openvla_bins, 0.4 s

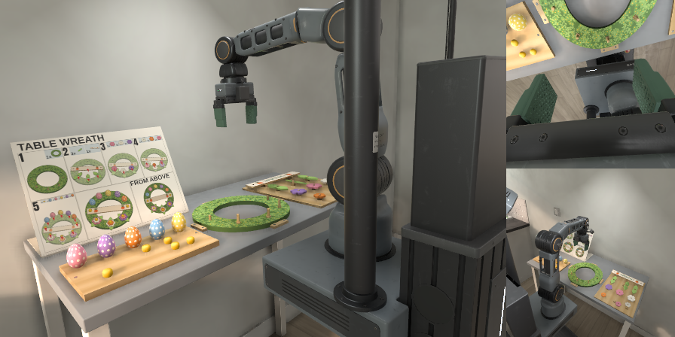R -46 -133 952, 6 98 21, 79 -17 58, 92. Base. Camera 347, -6 -98 -21

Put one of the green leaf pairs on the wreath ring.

128 128 128 128 128 128 117 128 128 128
